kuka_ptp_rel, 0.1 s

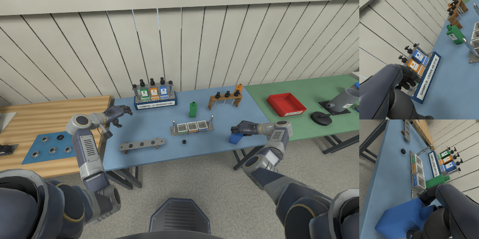R joints 24 41 27 39 31 -90 -130, 550 -340 96, 33 10 -94, 20 96 18, 47, tips 15 14 124, 23 76 125, 6 76 125, -10 40 62, -21 39 56. L joints 43 18 -11 91 49 -75 -65, 527 328 225, 34 -3 -94, -80 52 -31, 70, tips 15 -5 124, 21 -89 126, 4 -90 125, -12 -90 122, -28 -92 108. Torso joints 744. Base. Camera 108 4 798, 60 3 -80, 5 -100 0

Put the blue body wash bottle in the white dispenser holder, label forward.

R: GRIP(31.6)
R: SET_ring({ring_x 0.1, ring_y 1.0, ring_z -1.4})
R: SET_little({little_x -0.3, little_y 0.1, little_z -1.2})
L: GRIP(69.8)
